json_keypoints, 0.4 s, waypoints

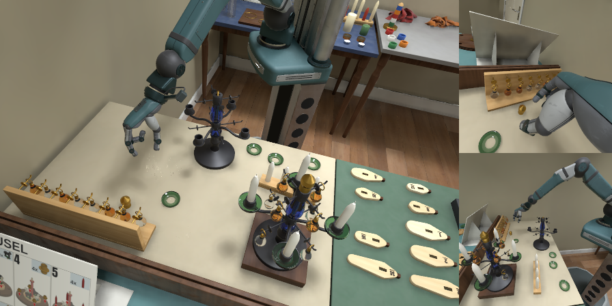R 592 463 190, -6 37 -93, 98 22 2, 28, tips 15 17 125, 15 76 126, 6 44 74. Base. Camera 539 1039 785, -21 -64 -73, -97 23 8
{"arm": {"points": [599.4, 418.8, 301.6, 568.7, 457.9, 189.8, 615.1, 468.4, 190.9], "thumb": [15.0, 17.4, 124.7], "index": [15.1, 76.3, 125.6], "middle": [6.5, 43.7, 74.1]}, "base": [0.0, 0.0, 0.000]}

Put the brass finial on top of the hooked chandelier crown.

{"arm": {"points": [682.5, 441.5, 175.4, 652.7, 489.1, 66.6, 700.3, 494.7, 66.6], "thumb": [15.1, 17.1, 124.7], "index": [15.1, 76.4, 125.6], "middle": [5.7, 43.2, 74.4]}, "base": [-0.2, 0.0, 0.000]}
